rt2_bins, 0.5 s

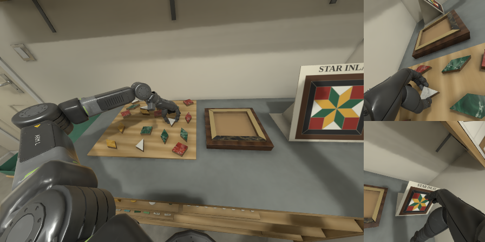R 600 -116 1228, 0 0 -100, 100 0 0, 96, tips 15 -12 123, 21 106 124, 4 106 125, -13 107 122, -28 104 102. L 479 409 868, 0 0 -100, -84 54 0, 25, tips 15 -27 124, 24 -68 125, 6 -67 125, -10 -40 66, -21 -39 59. Base. Head 36 35. Camera 135 54 1290, 58 48 -66, 58 -81 -8

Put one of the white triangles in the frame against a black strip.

0 128 128 128 128 128 128 0 128 128 128 128 128 128 128 128 128 128 128 128 128 128 128 131 123 144 128 128 128 235 128 119 126 127 134 127 127 133 126 128 129 124 128 128 124 128 128 128 128 128
